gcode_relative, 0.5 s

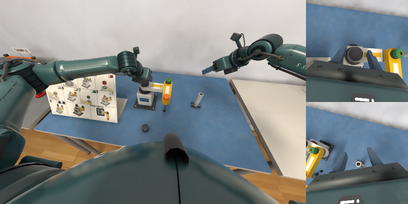R 606 -200 243, 55 36 -75, 54 -84 -1, 60. L 556 131 193, 65 -11 -75, -18 -98 -1, 61. Base. Head 9 49. Camera 106 12 530, 64 10 -76, 16 -99 0

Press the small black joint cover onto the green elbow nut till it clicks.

T1 G91 G1 X-51.4 Y108.7 Z13.1 A0.0 B0.0 C7.8 S64.0
T2 G91 G1 X-14.7 Y32.2 Z95.6 A0.3 B0.8 C-1.9 S61.3
